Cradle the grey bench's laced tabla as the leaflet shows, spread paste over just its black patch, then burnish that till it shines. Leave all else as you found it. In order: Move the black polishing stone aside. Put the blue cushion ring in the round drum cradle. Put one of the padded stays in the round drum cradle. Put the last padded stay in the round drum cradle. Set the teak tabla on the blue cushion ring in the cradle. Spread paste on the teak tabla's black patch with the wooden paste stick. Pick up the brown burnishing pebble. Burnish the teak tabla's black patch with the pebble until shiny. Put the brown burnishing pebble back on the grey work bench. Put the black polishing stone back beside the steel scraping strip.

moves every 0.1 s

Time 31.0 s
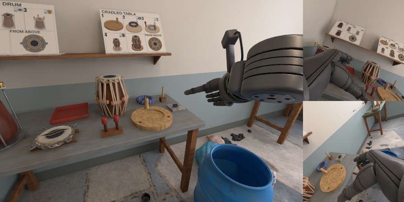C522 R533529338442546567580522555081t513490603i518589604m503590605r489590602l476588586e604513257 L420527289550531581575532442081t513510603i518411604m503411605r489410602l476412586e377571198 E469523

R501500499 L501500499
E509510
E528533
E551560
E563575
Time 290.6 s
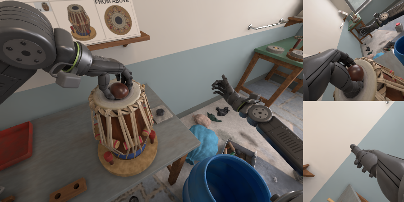C542 R566586368409500541541500591000t554580567i519568588m504570593r489566589l473557576e614593257 L477553320510599510430514430042t512487604i517433605m503431605r489436602l477437592e395553279 E486543

L486502483
L507502505t503468490
L528502527
L537502536
L523502521
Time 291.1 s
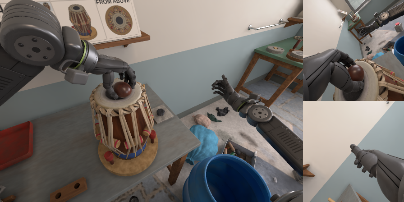C542 R566586369409500541541500591000t554580567i519568588m504570593r489566589l473557576e614593257 L481553323509599509430513430042t513487604i517433605m503432605r489436602l477437592e400552283 E486543

L493502491
L470502470
L463502464
L480502481
L510502509
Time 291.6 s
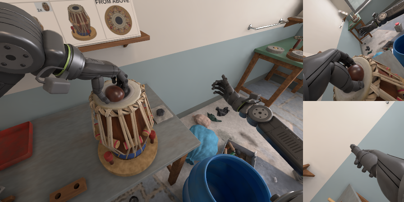C542 R566586368409500541541500591000t554580567i519568588m504570593r489566589l473557576e614593257 L474553317510599510430514430042t513487604i517433606m503432605r489436602l477437592e393553277 E486543

L529502527
L532502530
L514502512
L486502485
L470502470
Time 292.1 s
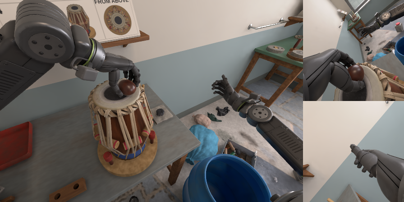C542 R566586368409500541541500591000t554580567i519568588m504570593r489566589l473557576e613593257 L481553323509599509430513430042t514487604i517433606m503432605r489436602l477437592e399552282 E486543

L470502471
L491502491
L517502517
L529502527
L523502521
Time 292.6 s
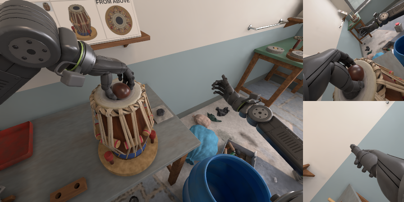C542 R566586369409500541541500591000t554580567i519568588m504570593r489566589l473557576e614593258 L480553322509599509430513430042t514487604i517433606m503432605r489437602l477437592e399552282 E486543

L502502500
L477502477
L470502470
L480502481
L504502504t500468490
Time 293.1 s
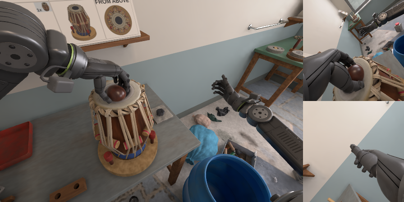C542 R566586368409500541541500591000t554580567i519568588m504570593r489566589l473557576e614593257 L476553317510599510430514430042t514487604i517433606m503432605r489436602l477437592e394553277 E486543

L528502527
L529502528
L512502510
L486502485
L464501465
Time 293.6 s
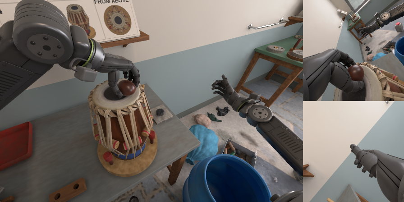C542 R566586368409500541541500591000t554580567i519568588m504570593r489566589l473557576e613593257 L482553323509599509430513430042t513487604i517433606m503432605r489436602l477437592e399552282 E486543

L468502470
L494502494
L523501521
L539502536
L527502524
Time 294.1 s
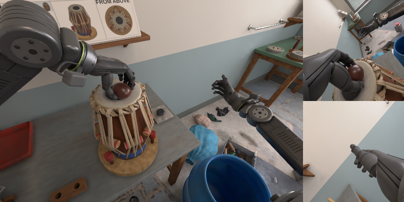C542 R566586369409500541541500591000t554580567i519568588m504570593r489566589l473557576e614593257 L481554322509599509430513430042t513487604i517433606m503432605r489436602l477437592e399552282 E486543

L497502495
L473502473
L465502466
L481502482
L510502510
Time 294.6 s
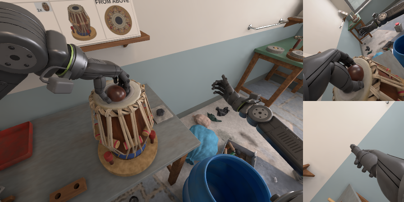C542 R566586368409500541541500591000t554580567i519568588m504570593r489566589l473557576e614593257 L476553317510599510430514430042t513487604i517433606m503431605r489436602l477437592e394553277 E486543

L526502525
L525503523
L505502503
L479502479
L472502472
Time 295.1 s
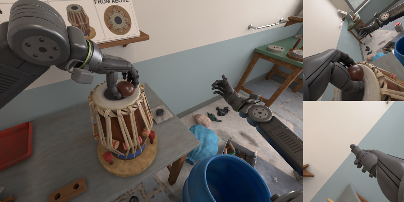C542 R566586368409500541541500591000t554580567i519568588m504570593r489566589l473557576e613593257 L480553321509599509430513430042t513487604i517433606m503431605r489436602l477437592e397552281 E486543

L483502483
L506502506
L528502527
L527502526
L507502505
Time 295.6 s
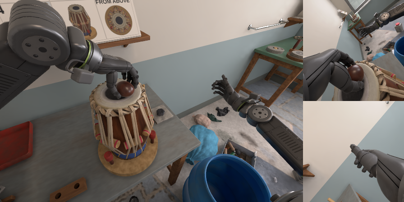C542 R566586369409500541541500591000t554580567i519568588m504570593r489566589l473557576e614593257 L482554323509599509430513430042t513487604i517433606m503432605r489436602l477437592e400552283 E486543

L481502481
L465502465
L473502474
L501502501
L523502522
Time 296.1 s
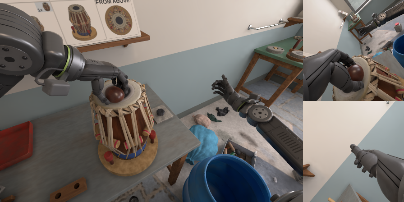C542 R566586369409500541541499591000t554580567i519568588m504570593r489566589l473557576e615593258 L476554317510599510430514430042t513487604i517434606m503432605r489436602l477437592e394553278 E486543

L531502529
L516502514
L490502489
L475502475
L477502478
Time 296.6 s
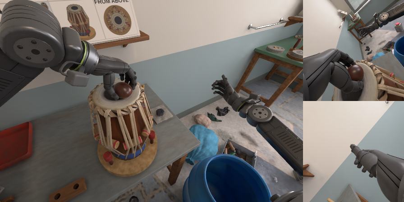C542 R566586368409500541541500591000t554580567i519568588m504570593r489566589l473557576e614593257 L479553319509599510430513430042t513487604i517433606m503431605r489436602l477437592e396552280 E486543

L495502495
L517502516
L523502521
L513502512
L493502492
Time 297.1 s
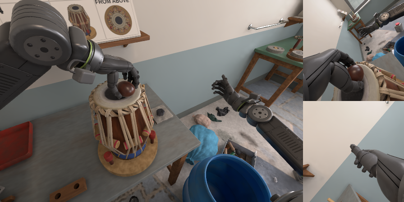C542 R566586369409500541541500591000t554580567i519568588m504570593r489566589l473557576e614593257 L482554322509599509430513430042t513487604i517434606m503432605r489436602l477437592e400552283 E486543

L474502475
L475502476
L493502493
L515502514
L529502527
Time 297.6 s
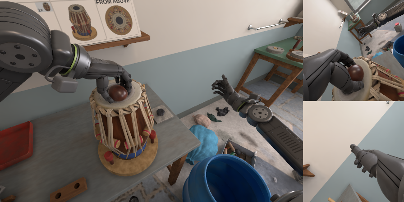C542 R566586369409500541541500591000t554580567i519568588m504570593r489566589l473557576e614593258 L477554318510599510430514430042t513487604i517434606m503432605r489436602l477437592e396552280 E486543

L521502520
L498502497
L479502479
L473502473
L484502485
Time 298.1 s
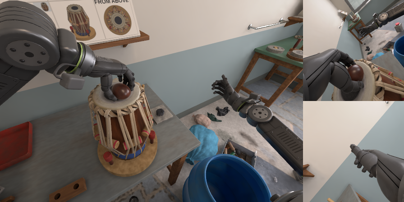C542 R566586368409500541541500591000t554580567i519568588m504570593r489566589l473557576e614593257 L478554318510599510430514430042t513487604i517433606m503431605r489436602l477437592e395553279 E486543

L505502505
L516502515
L514502513
hold
hold
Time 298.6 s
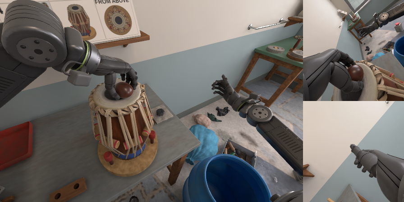C542 R566586369409500541541500591000t554580567i519568588m504570593r489566589l473557576e614593257 L481554321509599509430513430042t513487604i517434606m503432605r489436602l477437592e398552282 E486543

hold
hold
L500501499e498494498
L500500499t500475494i500514498m501508499r500504499e497491497
Lt500491499i500505500m500503500r500501500
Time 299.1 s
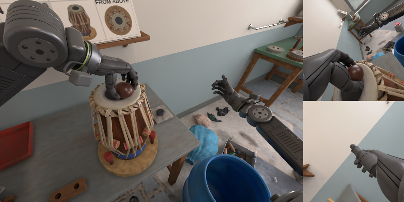C542 R566586369409500541541500591000t554580567i519568588m504570593r489566589l473557576e614593257 L481554321509599509430513430042t513487604i518434606m503432605r489436602l477437592e398551281 E486543

Lt500501500i500499500m500499500r500499500l500499500
Lt500501500i499499500m500499500r500498500l500498500
Lt500501500i500498500m500498500r500498500l500497500
Lt500501500i500497500m500497500r500497500l500497500
Lt500505500i500494500m500494500r500493500l500493500
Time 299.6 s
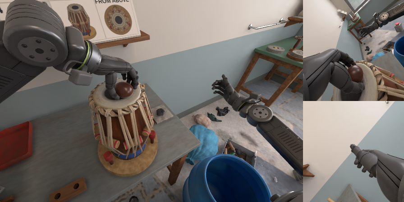C542 R566586368409500541541500591000t554580567i519568588m504570593r489566589l473557576e614593257 L481553321509599509430513430047t513490604i518431606m503429605r489434602l477435592e398549281 E486543

Lt500508500r500493500l500491500
Li500497500m500498500
Lt500502500m500501500
Lt500499500
Lt500497500l500499500
Lt500498500
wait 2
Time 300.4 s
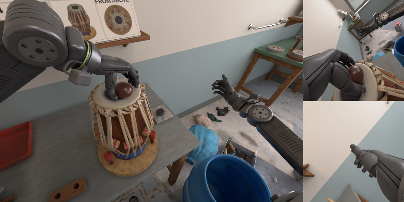C542 R566586368409500541541500591000t554580567i519568588m504570593r489566589l473557576e614593257 L481553321509599509430513430056t513495604i518427606m503426605r489427602l477425592e398549281 E486543

L497498500
L495496502501500499500e496494496
hold
hold
hold
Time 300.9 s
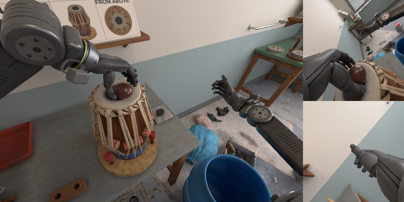C542 R566586368409500541541500591000t554580567i519568588m504570593r489566589l473557576e614594257 L480553322510599510430514430056t513495604i518427606m503426605r489427602l477425592e397548280 E486543

hold
Lt500497500m500503500r500503500l500502500
Lt500495500i500503500m500505500r500505500l500504500
Ll500504500
Lt500495500m500505500r500505500l500504500
Lt499500500i500503500m500505500r500505500l500505500
Lt500501500i500503500m500505500r500505500
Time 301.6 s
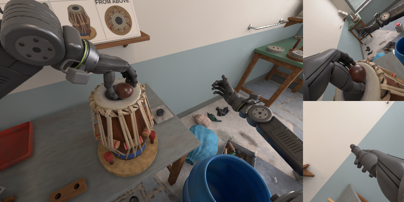C542 R566586368409500541541500591000t554580567i519568588m504570593r489566589l473557576e614594257 L480553322510599510430514430047t513491605i518430606m503432605r489434602l477431592e397548280 E486543

Li500503500m501500500r500505500l500504500
Li500504500r500505500l500504500
Li500505500r500505500l500505500
Lt500499500i500500499m500501500r500503500l500501500
Lt500487499i500505499m500504499r500498500
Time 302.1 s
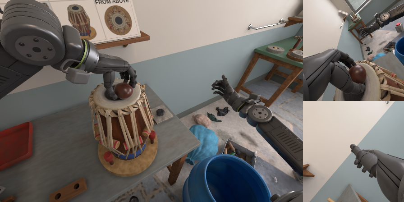C542 R566586368409500541541500591000t554580567i519568588m504570593r489566589l473557576e614594257 L480553322510599510430514430047t513493605i518433606m504432606r489441602l477437592e396548280 E486543

Lt501474496i500511498m500508499l500499500
Lt503466492i500517497m500510498
hold
Lt503467491i499520496m500514497r500503500l500503500
Li499521496
hold
Lt503467490r501505499
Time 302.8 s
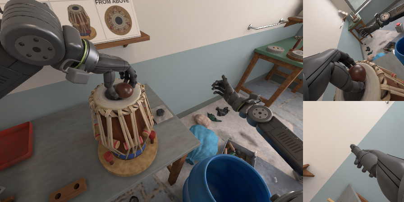C542 R566586368409500541541500591000t554580567i519568588m504570593r489566589l473557576e614594257 L480553322510599510430514430042t513489605i518434605m503434606r489440602l477439592e397548280 E486543

hold
L499501499
L499502499
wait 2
L499503499
L498503497
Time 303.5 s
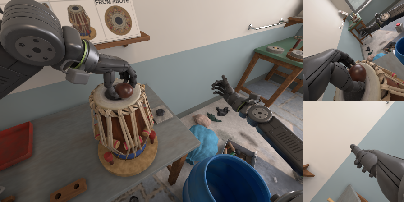C542 R566586368409500541541500591000t554580567i519568588m504570593r489566589l473557576e614594257 L480553322510599510430514430042t514489605i518434605m503434606r489441602l477439592e396549280 E486543

L490502488
L484502481
L491502488t500467490i499521495m501513496
L505502503
L517502516
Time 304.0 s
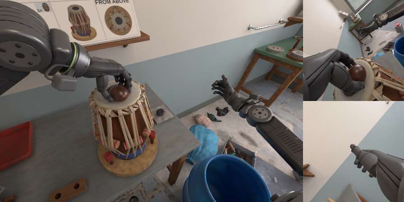C542 R566586368409500541541500591000t554580567i519568588m504570593r489566589l473557576e614594257 L477553318510599511430515430042t514488605i518434606m503434606r489441602l477439592e394549277 E486543

L520502519
L507503506
L490502489
L481502482i499518496r500502500
L484502484
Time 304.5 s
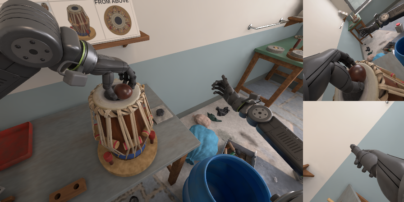C542 R566586368409500541541500591000t554580567i519568588m504570593r489566589l473557576e613594257 L479553320510599510430514430042t513489604i518434605m504434605r489441602l477439592e395549278 E486543

L499502499
L512502512
L514502514
L508503507
L493503493
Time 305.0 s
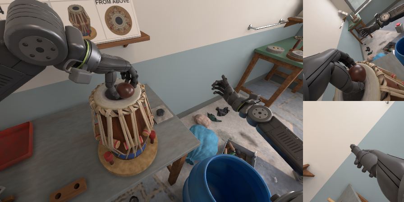C542 R566586369409500541541500591000t554580567i519568588m504570593r489566589l473557576e614594257 L481553322510599510430514430042t512489604i518434605m504434605r489441602l477439592e397549281 E486543

L483502483
L486502487
L497502497
L512502512
L519502519t503467490i499520496r501504499
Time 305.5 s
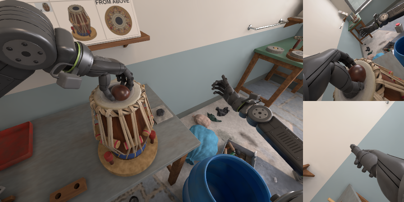C542 R566586369409500541541500591000t554580567i519568588m504570593r489566589l473557576e614594258 L479553320510599510430514430042t512489604i518434605m504434605r489440603l477439592e396549279 E486543

L510503510
L495502494
L481502482
L479502479
L492502492
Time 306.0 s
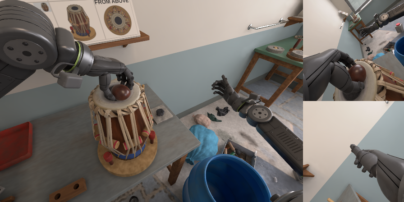C542 R566586368409500541541500591000t554580567i519568588m504570593r489566589l473557576e614593257 L477553319510599511430515430042t513489604i518434605m504434605r490441602l477439592e394550277 E486543

L508502509
L517502517
L515503515
L500503500
L486503486
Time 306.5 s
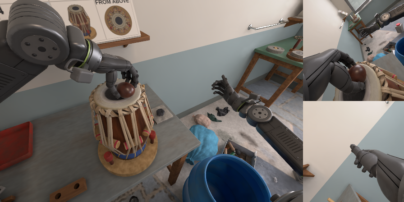C542 R566586369409500541541500591000t554580567i519568588m504570593r489566589l473557576e614594257 L481553322510599510430514430042t513489604i518434605m504434605r490441602l477439592e397549281 E486543

L484502484
L490502491
L505502505
L515502516
L512503512
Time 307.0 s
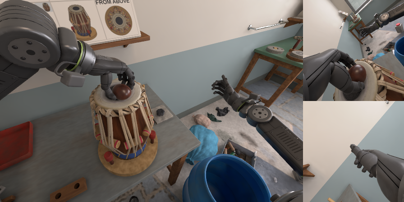C542 R566586369409500541541500591000t554580567i519568588m504570593r489566589l473557576e614594258 L480553321510599510430514430042t514489604i518434605m504434605r490441602l477439592e397550280 E486543

L501503501
L486502486
L478502479
L487502488
L504502504
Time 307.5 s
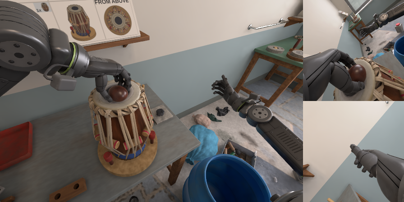C542 R566586368409500541541500591000t554580567i519568588m504570593r489566589l473557576e614593257 L476553318510599511430515430042t514489604i518434605m504434605r490441602l477439592e393550277 E486543

L519502518
L522503521
L507503506
L488503488
L479502479
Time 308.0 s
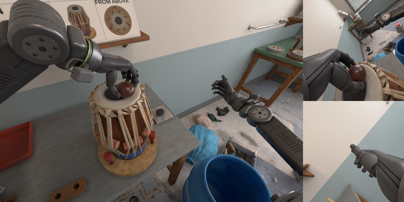C542 R566586368409500541541500591000t554580567i519568588m504570593r489566589l473557576e613594257 L480553322510599510430514430042t514489604i518434605m504434605r490441602l477439592e397550280 E486543

L481502482
L498502499
L515502515
L518503517
L510503509
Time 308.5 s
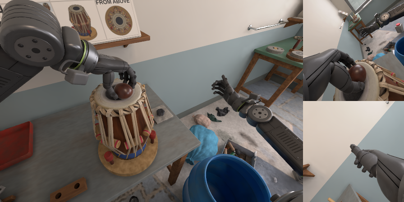C542 R566586369409500541541500591000t554580567i519568588m504570593r489566589l473557576e614594257 L480553322510599510430514430042t514489604i518434605m504434605r490441602l477439592e398550281 E486543

L491502491
L479502480
L483502484t500466491r500503499
L495503495
L503503503
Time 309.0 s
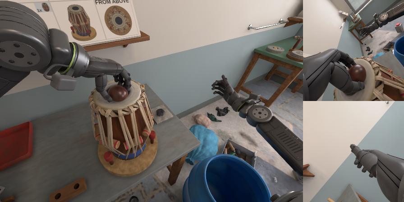C542 R566586368409500541541500591000t554580567i519568588m504570593r489566589l473557576e614594257 L477553319510599511430515430042t514489604i518434605m504434605r489441602l477439592e394551278 E486543

hold
hold
Lt502465490i499518496m501511498
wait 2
L499502498
L499503498
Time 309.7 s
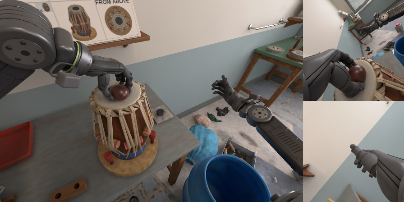C542 R566586369409500541541500591000t554580567i519568588m504570593r489566589l473557576e614594257 L478553320510599510430514430042t512490604i518435605m504435605r489441602l477439592e395551279 E486543

L510503509
L520503519
hold
L506503505500500501500t503465490m500511497
L486503486
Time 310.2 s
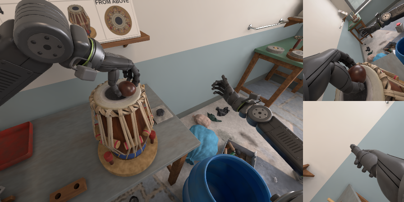C542 R566586369409500541541500591000t554580567i519568588m504570593r489566589l473557576e614594257 L482553324510599510430514430042t512489604i518435605m504434605r489441602l477439592e399550282 E486543

L474503475
L483503484
L502503502
L522503522
L530503529
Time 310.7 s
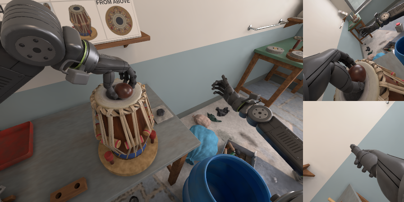C542 R566586369409500541541500591000t554580567i519568588m504570593r489566589l473557576e614594258 L481553323510599510430514430042t513489604i518434605m504434605r489441602l477439592e398551281 E486543

L512503512
L488503488
L472503473
L472503473
L494503494t503467491i499521496m500513497
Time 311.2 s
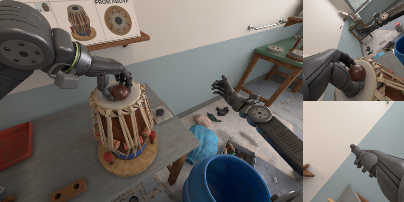C542 R566586368409500541541500591000t554580567i519568588m504570593r489566589l473557576e614593257 L477553319510599511430515430042t513488604i518434605m504433605r489440602l477439592e395551279 E486543

L516503516
L524503523
hold
L495503494
L476503477
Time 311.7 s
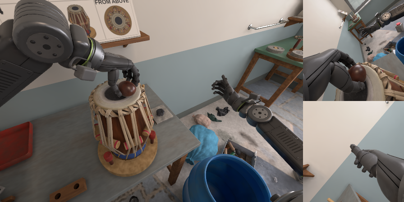C542 R566586368409500541541500591000t554580567i519568588m504570593r489566589l473557576e613594257 L481553323509599510430514430042t514489605i518434606m503434605r489441602l477439592e399550282 E486543

L478503479
L492503493
L515503515
L528503528
L517503517
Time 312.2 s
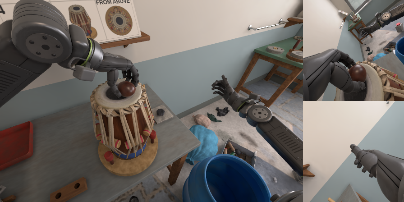C542 R566586369409500541541500591000t554580567i519568588m504570593r489566589l473557576e614594258 L483553325510599510430514430042t514489605i518434606m503434605r489442602l477439592e400551283 E486543

L496503495t500466490i499520495m501512497
L473503473
L465503466
L484503485
L512503512
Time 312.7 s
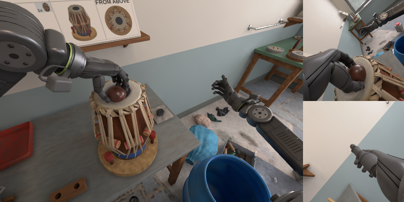C542 R566586369409500541541499591000t554580567i519568588m504570593r489566589l473557576e614594258 L476553319510599511430515430042t514489604i517434605m504434605r489441602l477439592e394552278 E486543

L530503529
L529503529
L505503505
L481503481
L472503473
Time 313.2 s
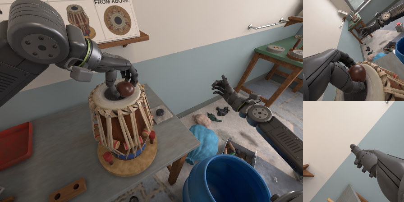C542 R566586368409500541541500591000t554580567i519568588m504570593r489566589l473557576e613594257 L481553323509599510430514430042t513489604i517434605m504434605r489441602l477439592e398551281 E486543

hold
L505502505499500500500
L525503524
hold
L507503506
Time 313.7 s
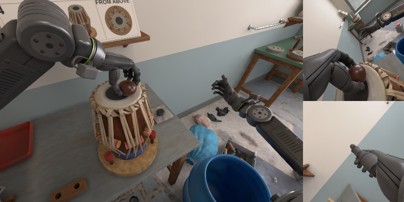C542 R566586369409500541541500591000t554580567i519568588m504570593r489566589l473557576e614594257 L483553325510599509430513430042t513489604i517434605m504434605r489441602l477439592e400551283 E486543

L482503482
L467503468
L478503480
L503502503
L528502528
